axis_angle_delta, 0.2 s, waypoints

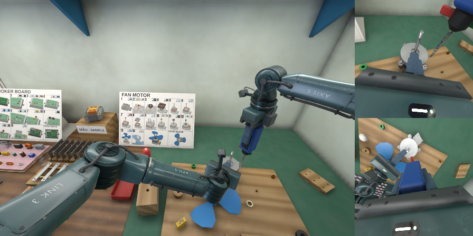R 526 -229 252, 0 -1 -100, 57 -82 0, 42. L 532 -178 98, 78 -45 -44, -50 -86 -1, 0. Base. Camera 114 5 586, 84 4 -54, 5 -100 0

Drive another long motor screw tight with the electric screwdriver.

right position: 2.7 -1.1 -0.3; rotation: -0.01 -0.02 1.00 0.8; gripper: 3.2
left position: -0.2 0.3 -2.4; rotation: 0.46 0.89 0.03 3.9
base: -0.1 0.0 0.0
